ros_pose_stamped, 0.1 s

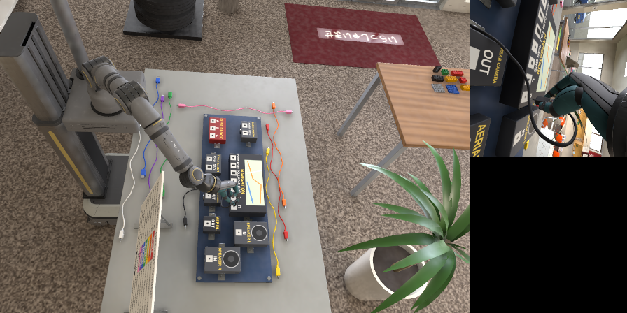R 557 -422 106, 42 -52 -74, 78 62 1, 1, tips 13 31 104, 13 51 105, 6 38 53. Base. Camera 423 -875 1184, 11 51 -85, 99 -4 11
pose: {position: {x: 0.5574, y: -0.4216, z: 0.1061}, orientation: {x: 0.405, y: 0.841, z: -0.153, w: 0.325}}
gripper: {position: 0.0008}
thumb: {thumb_x: 0.0131, thumb_y: 0.0311, thumb_z: 0.1041}
index: {index_x: 0.0130, index_y: 0.0513, index_z: 0.1048}
middle: {middle_x: 0.0056, middle_y: 0.0378, middle_z: 0.0528}
base: {forward: 0.0000, left: 0.0000, turn_left: 0.000}

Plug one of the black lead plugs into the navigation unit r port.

pose: {position: {x: 0.5562, y: -0.4211, z: 0.1033}, orientation: {x: 0.409, y: 0.844, z: -0.145, w: 0.316}}
gripper: {position: 0.0000}
thumb: {thumb_x: 0.0160, thumb_y: 0.0558, thumb_z: 0.0922}
index: {index_x: 0.0179, index_y: 0.0275, index_z: 0.0930}
middle: {middle_x: 0.0056, middle_y: 0.0378, middle_z: 0.0527}
base: {forward: 0.0001, left: 0.0000, turn_left: 0.000}
